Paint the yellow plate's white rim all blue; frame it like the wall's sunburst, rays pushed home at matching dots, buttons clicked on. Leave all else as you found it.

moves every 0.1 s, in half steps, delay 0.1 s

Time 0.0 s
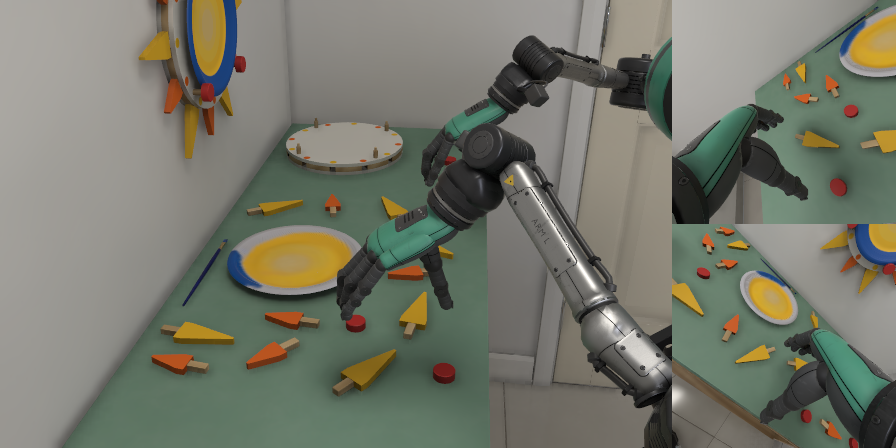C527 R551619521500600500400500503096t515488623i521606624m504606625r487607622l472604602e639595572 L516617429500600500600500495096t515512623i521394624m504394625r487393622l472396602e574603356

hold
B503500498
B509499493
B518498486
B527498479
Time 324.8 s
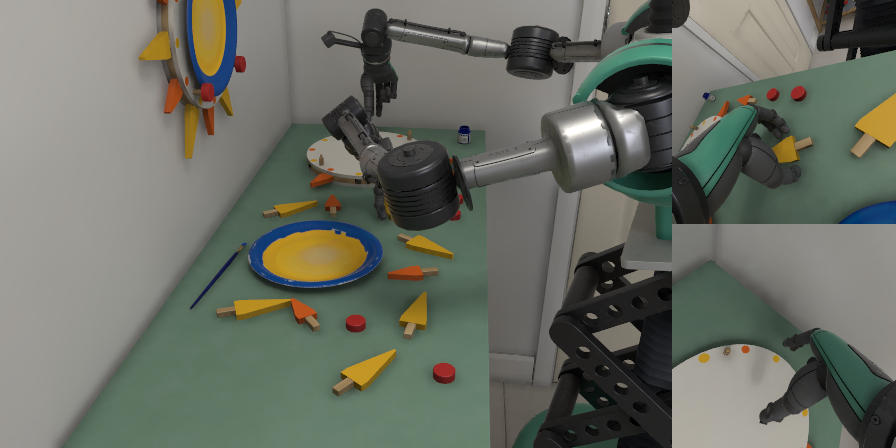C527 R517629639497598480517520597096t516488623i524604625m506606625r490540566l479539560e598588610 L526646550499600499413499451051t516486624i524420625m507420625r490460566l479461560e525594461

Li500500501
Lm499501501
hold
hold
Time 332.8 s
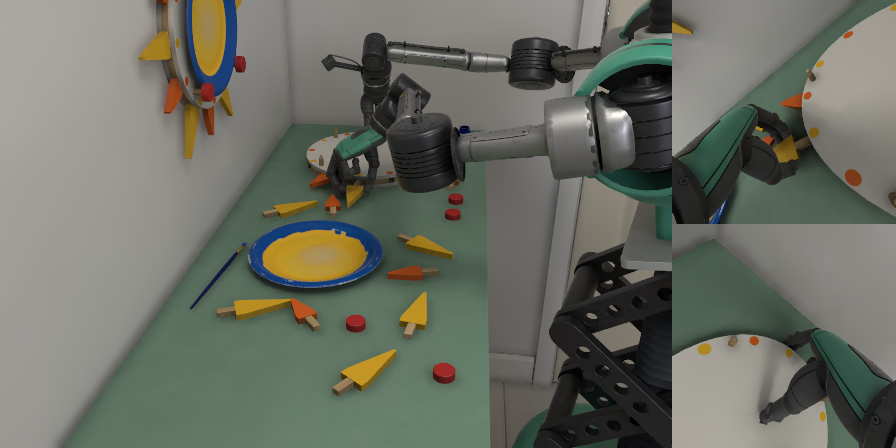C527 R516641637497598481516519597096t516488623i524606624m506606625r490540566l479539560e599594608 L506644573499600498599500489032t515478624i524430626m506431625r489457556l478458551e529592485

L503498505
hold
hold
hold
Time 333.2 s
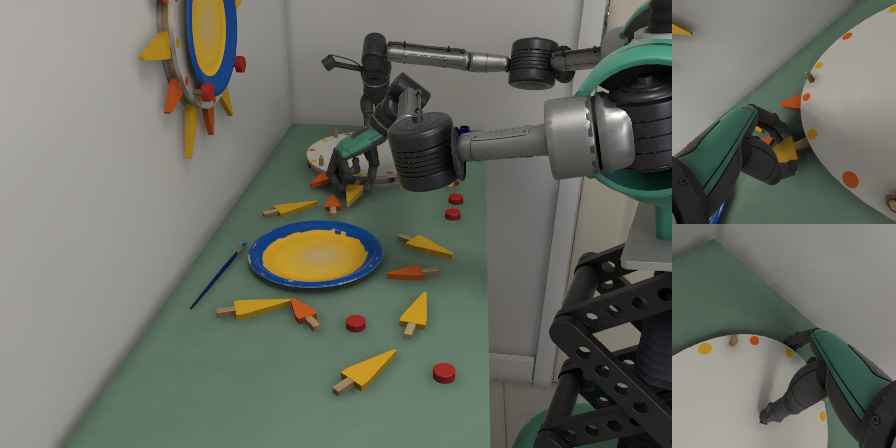C527 R516641637497598481516519597096t516488623i524606624m506606625r490540566l479539560e599594608 L506644574499600498599500489032t514478624i524430626m506431625r489457556l478458551e530592485

hold
hold
hold
hold
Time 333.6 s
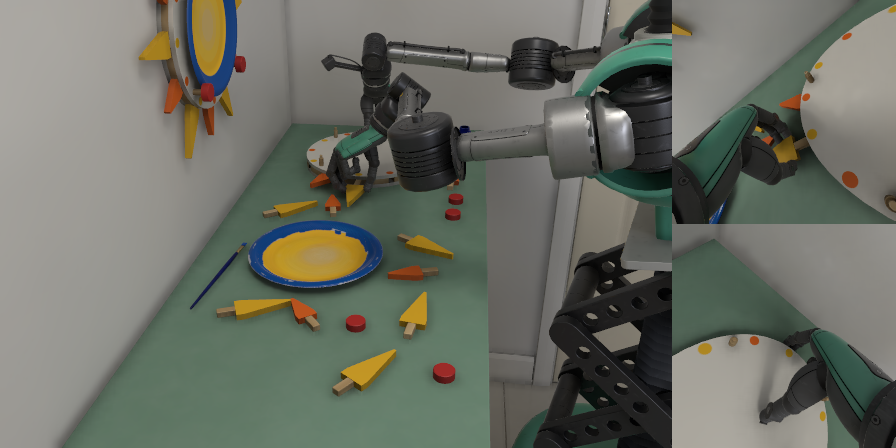C527 R516641637497598481516519597096t516488623i524606624m506606625r490540566l479539560e599594608 L506644574499600498599500489032t514478624i524430626m506431625r489457556l478458551e530592485

hold
hold
Lt503485497
hold
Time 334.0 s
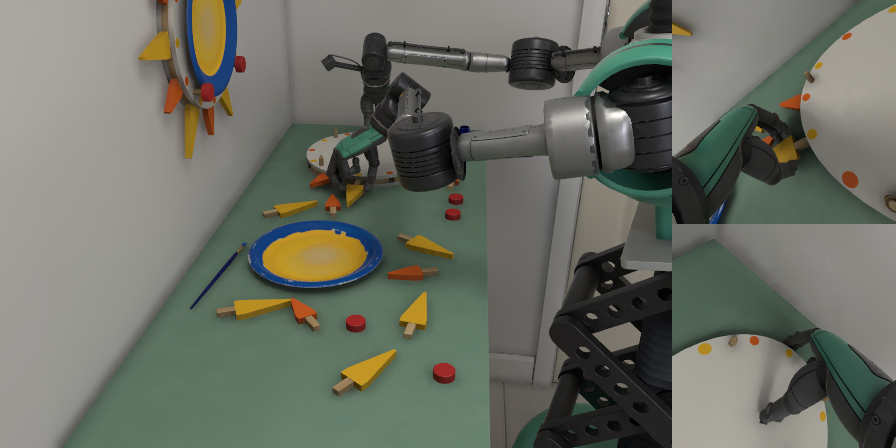C527 R516641637497598481516519597096t516488623i524606624m506606625r490540566l479539560e599594608 L506644574499600498599500489032t514478624i524430626m506431625r489457556l478458551e530592485

R501500497 L502500504t504479495i499509498m500511496
R499500494 L503500505t505469490i499514496m500516493
R499500489 L504502509t505467489i499515496
R498500487 L506502513i498515496m500517493
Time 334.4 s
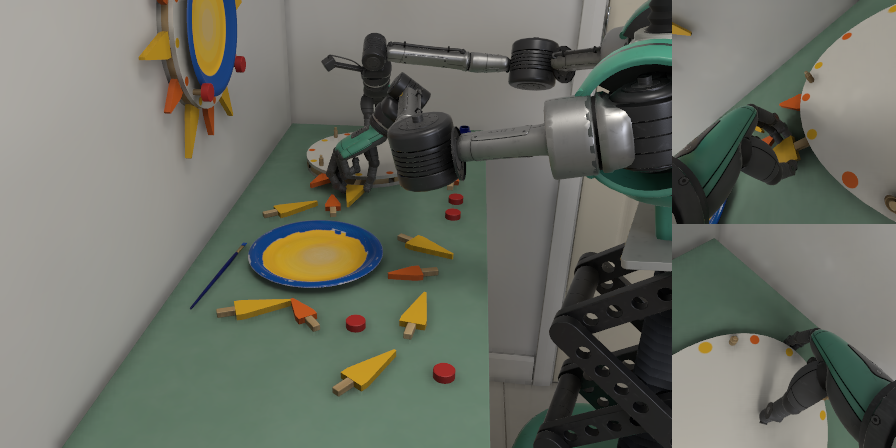C527 R516641636497598481516519597096t516488623i524606624m506606625r490540566l479539560e599594608 L506644574499600498599500489031t514477624i524431626m506431625r489457556l478458551e530592486

R497500488i500499501 L506502517i498515496
R497500490498500501500i500496502 L508500521
Rm500495501 L508500521
Ri500491503m500492501 L509500518t510467489m499518492
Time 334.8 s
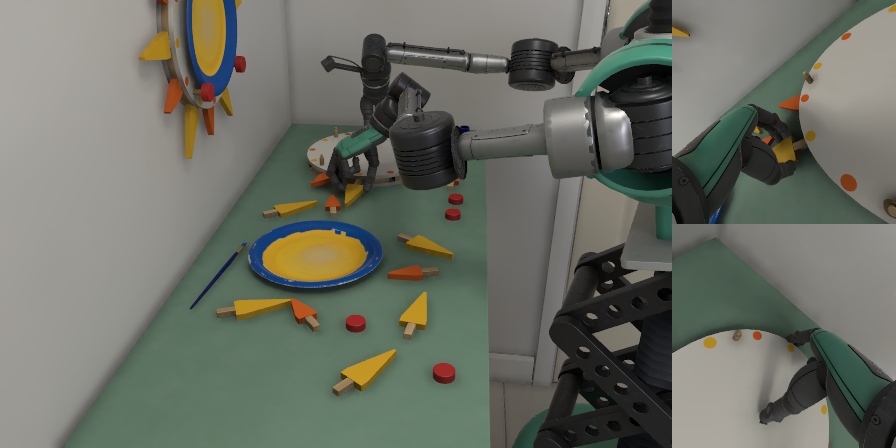C527 R516641635497598481516519597096t516488623i524612622m506612624r490540566l479539560e599594608 L506644575499600497599501489031t511477624i524431626m506431625r489457556l478458551e531592487

Ri499489504m500490502
Ri499487505m500489502
Ri499486505m500489502 Lt513467489
Ri499486505m500488502
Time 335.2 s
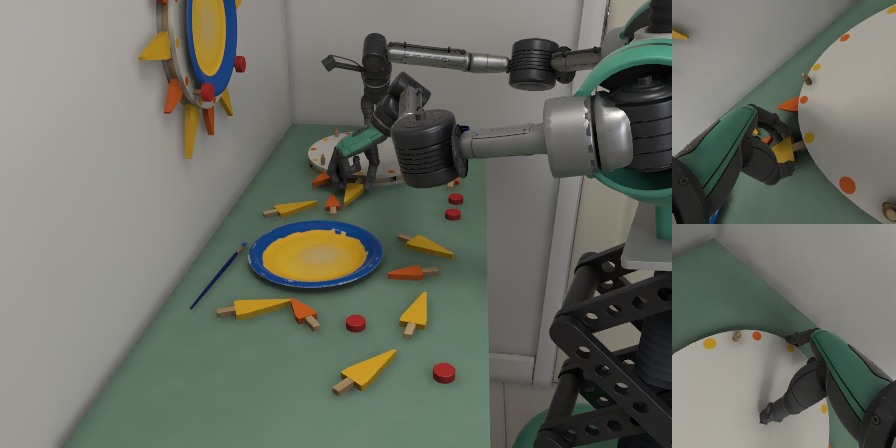C527 R517641636497598482517519597096t516488623i524612622m506611624r490540566l479539560e599594608 L506644576499600497599501489031t509477624i524432626m506431625r489457556l478458551e531592489

Ri499485505m500488502
Ri499484505m500487502
Ri498483505m500486502 Lt514467489
Ri498482505m500485502
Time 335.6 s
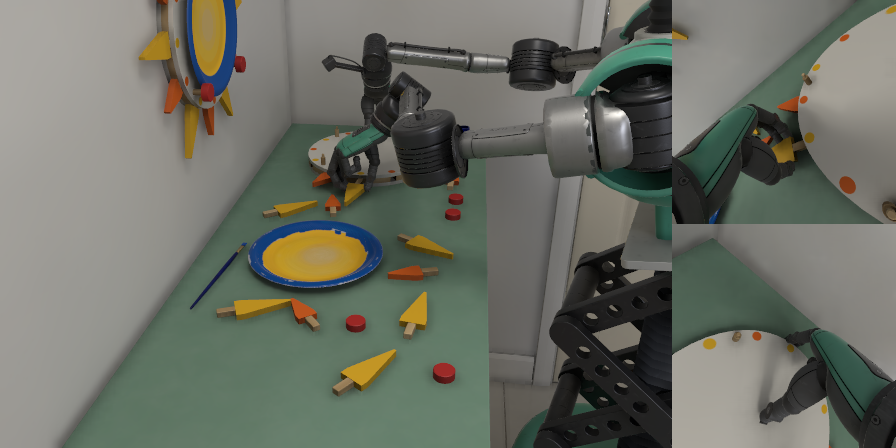C527 R517641636497598482517519597096t516488623i524611622m506611624r490540566l479539560e599594608 L506644576499600497599501489031t510477624i524432626m506431625r489457556l478458551e531592489

Ri498482505m500485502
R494500483i499482505m500485502 L510500515
R492500479i499482505m500485502 L515500522
L516500528e511494526
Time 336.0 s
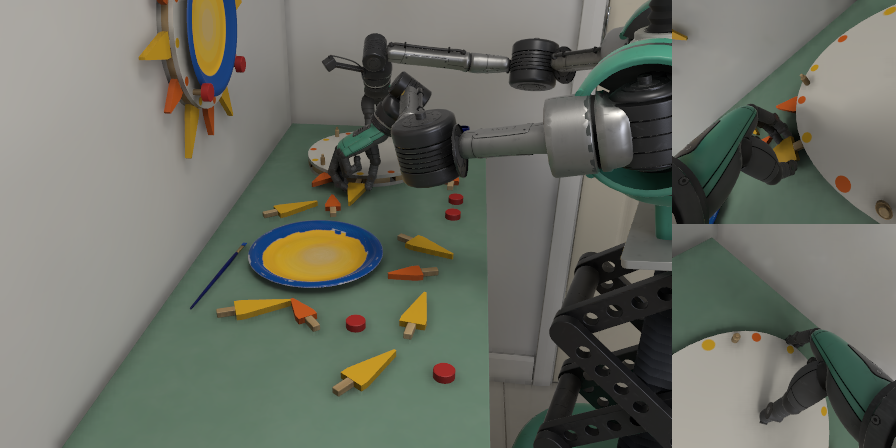C527 R517641636497598482517519597096t516488623i524608623m506608625r490540566l479539560e599595608 L507644577499600497599501489031t514478625i524431626m506432625r489457556l478458551e531592489

R493500481 L515500531t510466488e513492527
Ri498482505m500485502 L510500524
Ri498482505
L507502510
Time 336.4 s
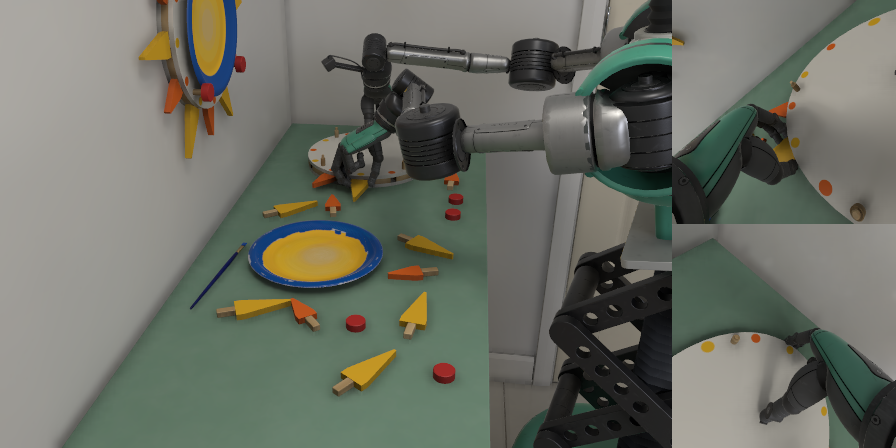C527 R517641636497598482517519597096t516488623i524607624m506607625r490540566l479539560e599594608 L508644581499600497599501489031t515477625i524431626m505432624r489457556l478458551e533591493

hold
Ri499482504
Rm501486501 Lt503467489i498517495m500515495
Ri499482504
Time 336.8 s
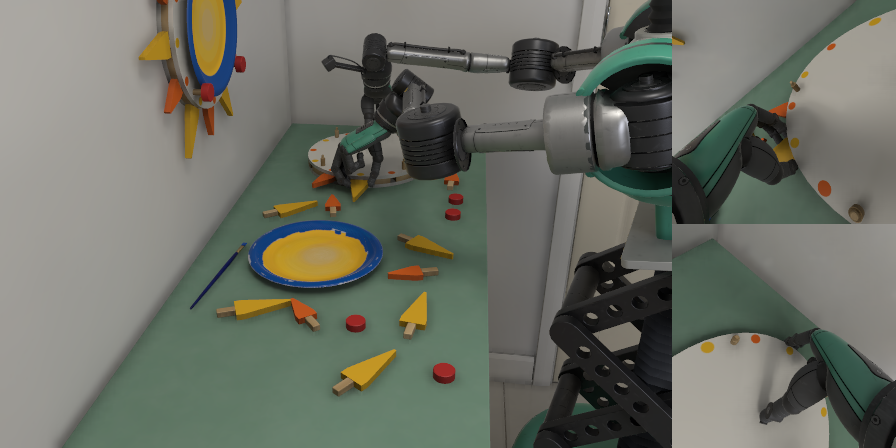C527 R517641636497598482517518597096t516488623i524606624m506606626r490540566l479539560e599594608 L508644581499600497599501490031t515477625i523431626m505432624r489457556l478458551e533591493

hold
hold
Lt507468489
Ri498484504m500487501
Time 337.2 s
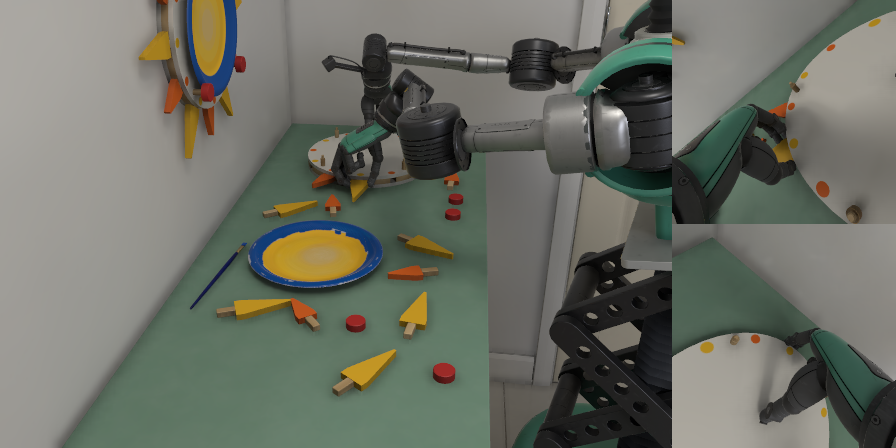C527 R517641635497598482517519597096t516488623i524605624m506606625r490540566l479539560e599594608 L508644581499600497599501490031t512477624i522431626m505431625r489457556l478458551e533591493

Ri498485504
Rm501488501
Ri499485503m501488501
hold
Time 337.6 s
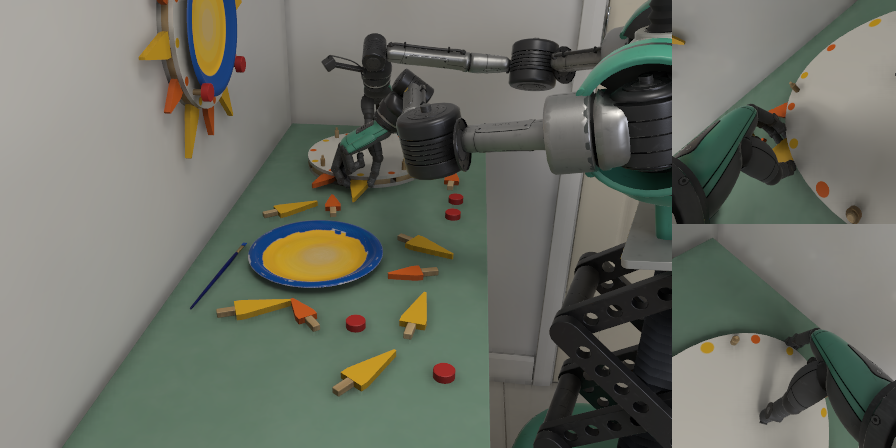C527 R517641635497598482517519597096t516488623i523606624m506606625r490540566l479539560e599594608 L508644581499600497600501490031t512477624i522431626m505431625r489457556l478458551e533591493

Lt508468489m500516494
hold
Ri499487503m501490500 Lt506468489m501516494
hold
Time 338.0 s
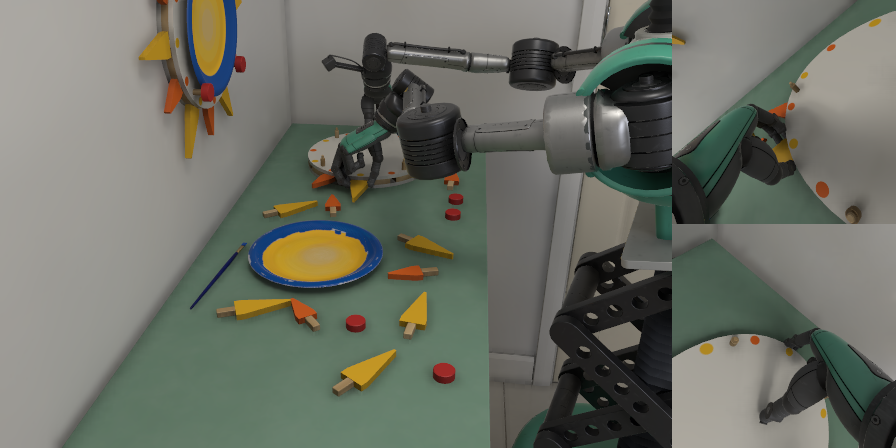C527 R517641636497598482517518597096t516488623i523604625m506604626r490540566l479539560e599594608 L508644581499600497600501490031t512477624i522431626m505431625r489457556l478458551e533591493

Rm501491500
Ri499488503m501492501
hold
Rm500493501
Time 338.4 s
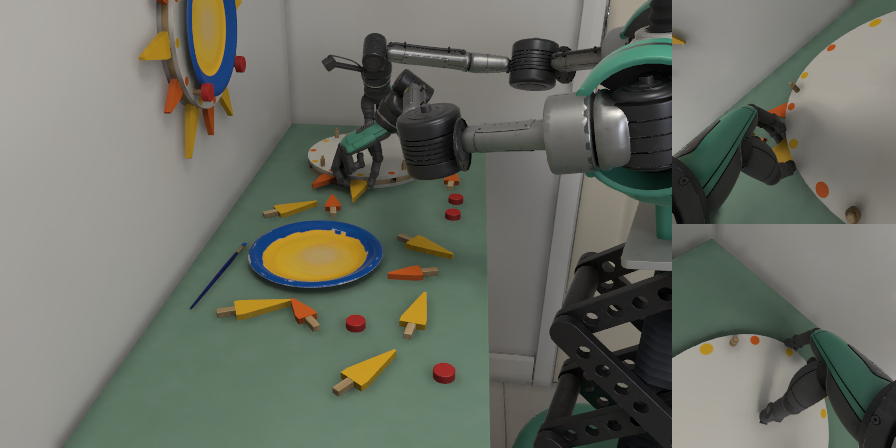C527 R517641636497598482517518597096t516488623i523604625m506604625r490540566l479539560e599594608 L508644581499600497600501490031t511477624i522431626m506431625r489457556l478458551e533591493

Ri500489503
hold
Rm501493501
Rm501494501
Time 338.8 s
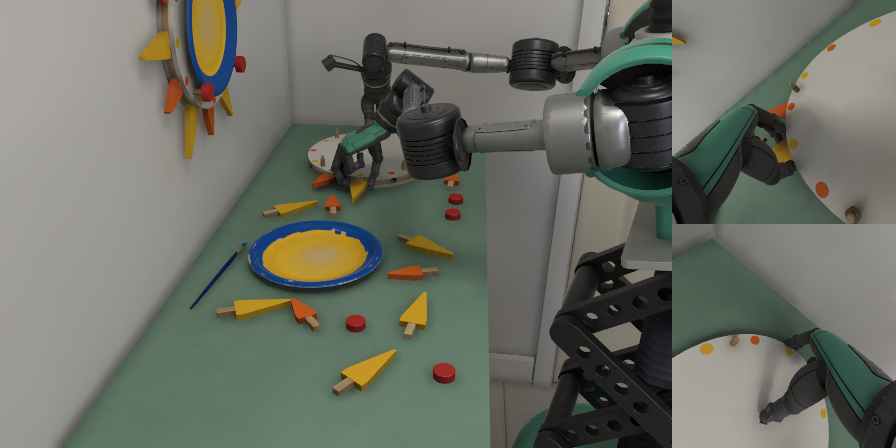C527 R517641635497598482517518597096t516488623i524605625m506605625r490540566l479539560e599594608 L508644581499600497600501490031t511477624i522431626m506431625r489457556l478458551e533591493

Ri499489503
hold
Ri499489503m500494501
hold
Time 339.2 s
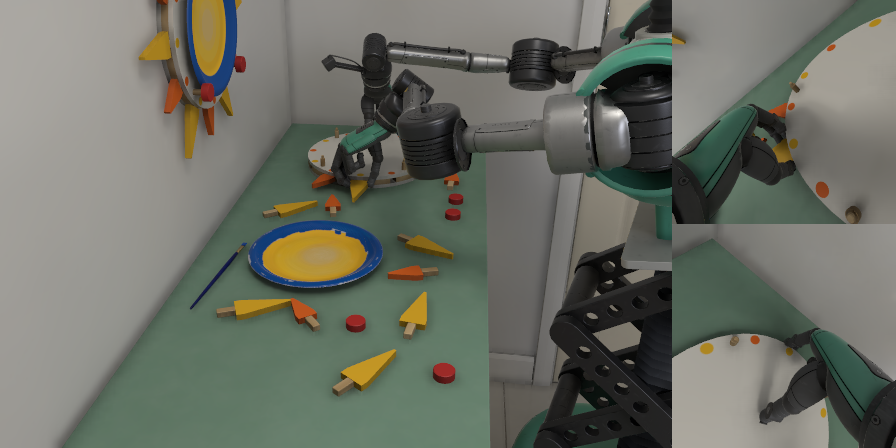C527 R517641635497598482517518597096t516488623i524605624m507605626r490540566l479539560e599594608 L508644581499600497600501490031t511477624i522431626m506431625r489457556l478458551e533591493

hold
Rm500494500
Ri500489503m501495500
hold
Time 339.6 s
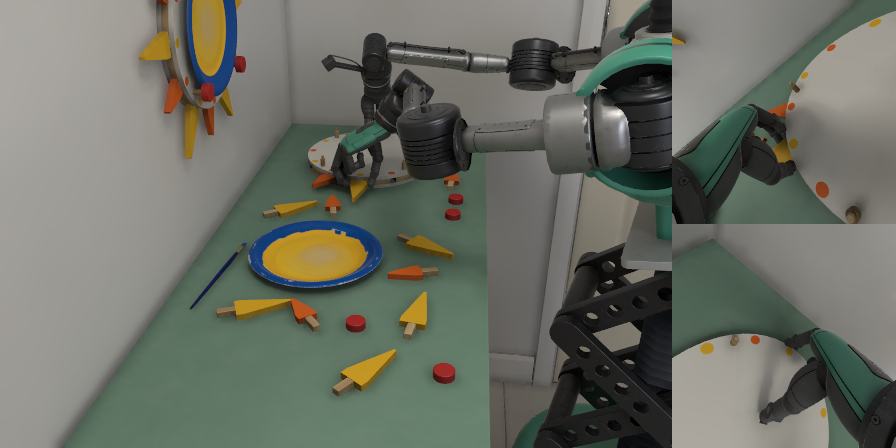C527 R517640635497598482517518597096t516488623i524605624m506605626r490540566l479539560e599594608 L508644581499600497600501490031t511477624i522431626m506431625r489457556l478458551e533591493

Ri500490503
hold
Rm500495501
Ri499489503
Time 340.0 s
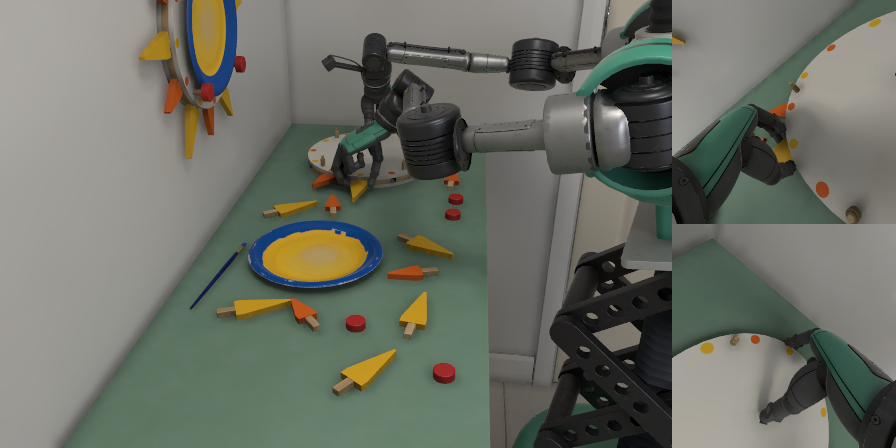C527 R517641635497598482517518597096t516488623i524606624m507606625r490540566l479539560e599594608 L508644581499600497600501490031t511477624i522431626m506431625r489457556l478458551e533591493

R495502489 L506500508t504481496i500510498m500509497
R497502499498498501500i499488503 L503500501500502500500t500498500i500501500m500501500
R502498508 L501500497t500501500i500499500m500499500
R503488512500500500500 L500500496t500501500i500498500m500498500
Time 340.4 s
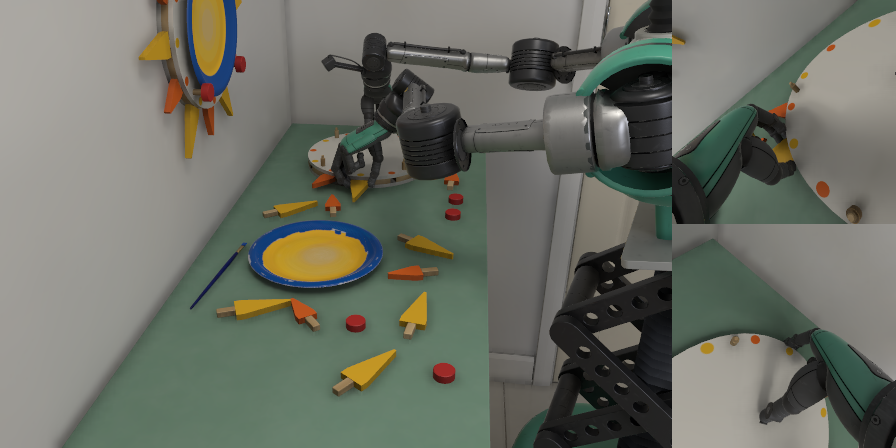C527 R517641636497598482517518597096t516488623i524604625m506605625r490540566l479539560e599594608 L508644581499600497600501490032t512478624i522430626m506431625r489457556l478458551e533591493

R501470511m500501500 L499494494499502498500t500501500i500498500m500498500
R499440507i500499499m500504499e495468507 L498484492t500502500i500498500m500498500
R496432506500492500500i500504498m500505499 L497472490t501507500i500493500m500493500r500501502l500501501
R495452507500478500500i501512497 L499462489500502500500t502509500i501491500m500491500r500500504l501502505
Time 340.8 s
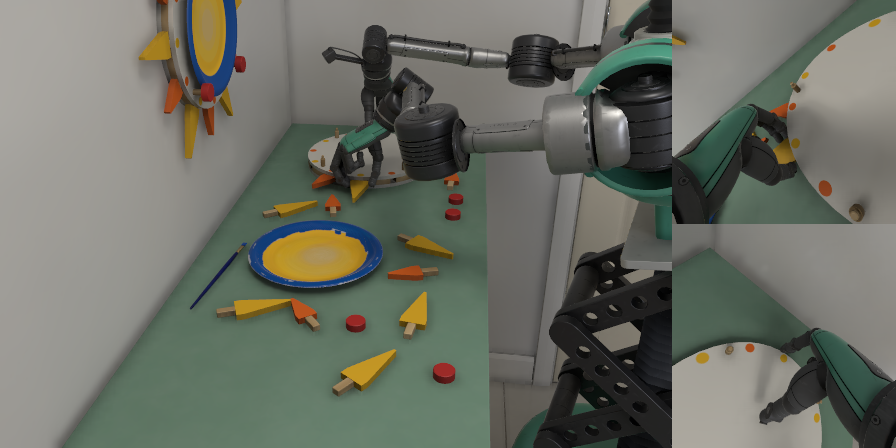C527 R517635638497598482517518597095t516488623i523592628m507603626r490540566l479539560e599592609 L508643580500600497599500489037t511480625i522428626m506428626r489457556l478458551e532590492

R492482506499468498500i501513496 L500458491500510500500t503507500r500501504l500502503
R491496504500462500500i501511497 L499464494500522500500t502503500r500502506l501502505
R491496504498460501500 L499472498500534500500t502500500l500500503
R493498504498460501500 L502480499500540500500r500500503
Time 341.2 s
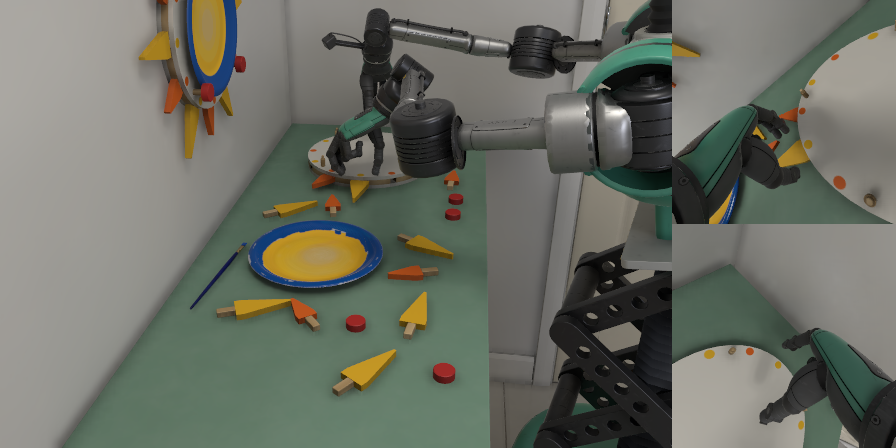C527 R515629639501598482498518598096t516487623i523601626m507606625r490540566l479539560e600589611 L508636578499600497598500482053t514488625i523419626m506420626r490459561l478460555e530588488

R491498504500460500500 L505484502500542500500t501494500i501505500m500505500r500500503l501500503e485488465
R491502504500460500500 L510488502502542499500
R491502504500460500500 L514490502502542499500t500499500i500500499m500501500l501501502
R491502504498460501500 L519494502502542499500t500492499i499504499m500504499l501500500
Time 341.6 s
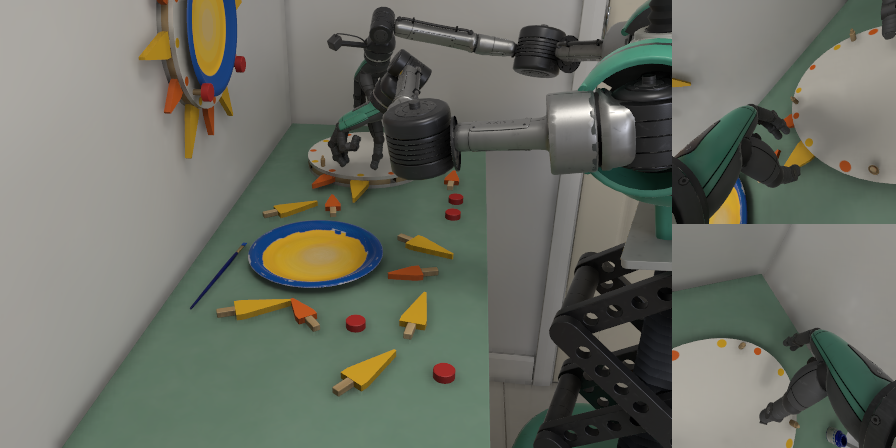C527 R514628640506598482471519594096t516488623i524605624m507606625r490540566l479539560e602589613 L509632578498600497589500455046t515484625i524423626m506423626r490459565l479461559e527586482

R489500505498460501500 L522494505500542500500t500499500i500501500m500501500l500500501
R489500505500460500500 L527496505500542500500i500502500
R491500504500462500500 L529498506499542498500
R491500504500466500500 L529500506501542497500e496498482
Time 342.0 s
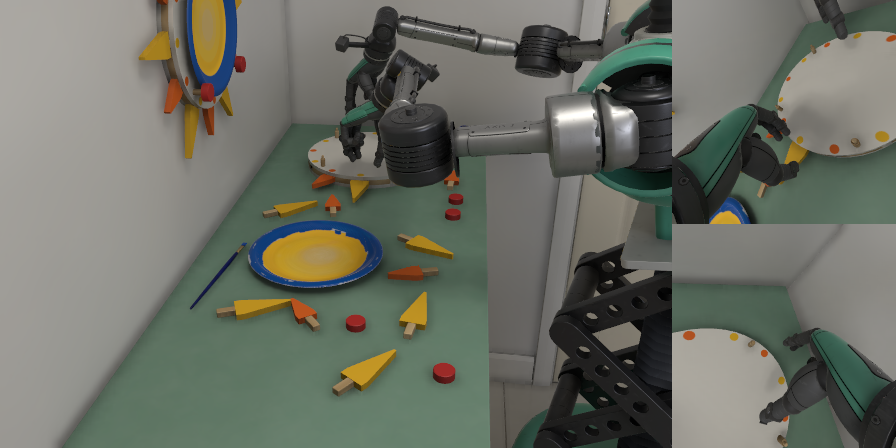C527 R512629641511598484446519582096t516488623i524605624m507606625r490540566l479539560e604589614 L513631579498600498573500431041t515481624i524424626m506425625r490460566l479461560e526586477

R493500504500474500500 L529500504502542499500
R496500500500482500500 L526500503500542500500
R497500499500490500500 L526502503500542500500
L525500506500542500500
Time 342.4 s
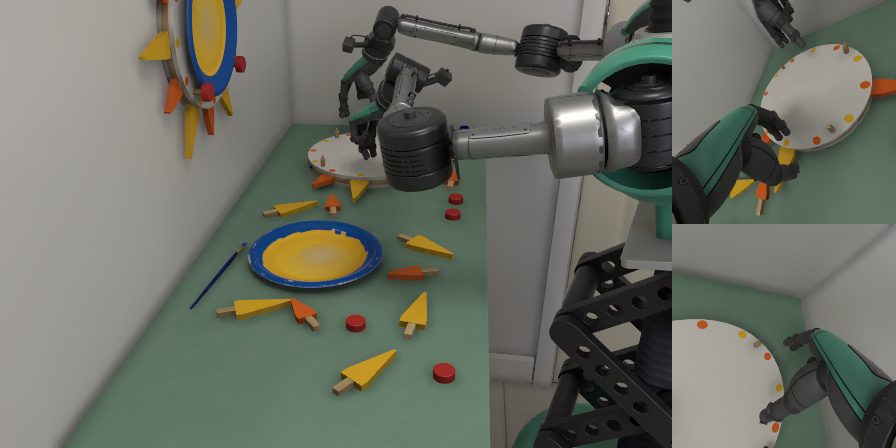C527 R511629642514598486431519570096t516488623i524605624m507606625r490540566l479539560e604589614 L519631580498600499549500413042t515482625i524424625m506425625r490460566l478461560e525586473

R500498500498498501500 L525500506502542499500
L525498506499542498500
R503500501500500500500 L527500505499542498500
L527500505500542500500
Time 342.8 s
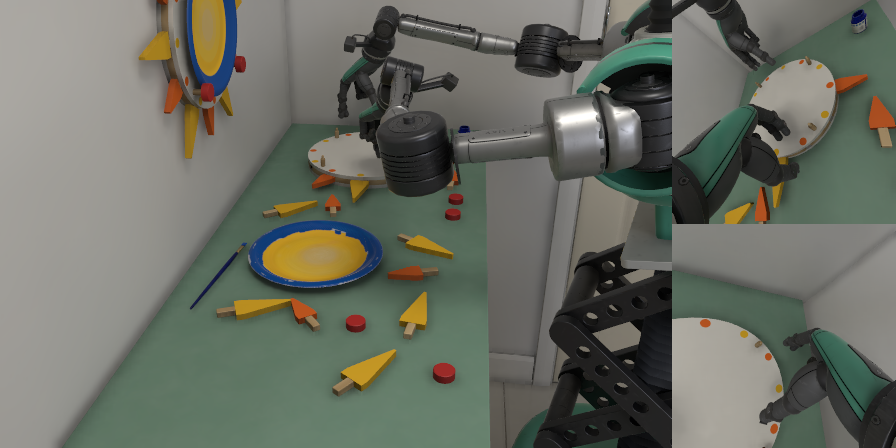C527 R510629642514598486429520568096t516488623i524605624m507606625r490540566l479539560e604589614 L524631581498600499522500402042t515482625i524424625m506425625r490460566l478461560e525587472

R500500500 L527500505502542499500
L526500503500542500500
L524500504499542498500
L524500504499542498500e503500516
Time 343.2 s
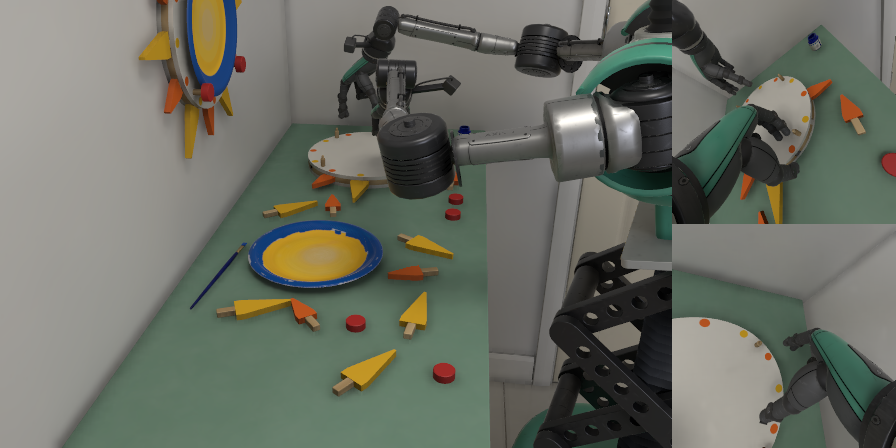C527 R510629642514598486430520568096t516488623i524605624m507606625r490540566l479539560e604589614 L529631582498600500493500400042t515482625i524424625m506425625r490460566l478461560e525589474

L525500506500542500500
L527500505500542500500
L527500505500542500500
L527500505500542500500
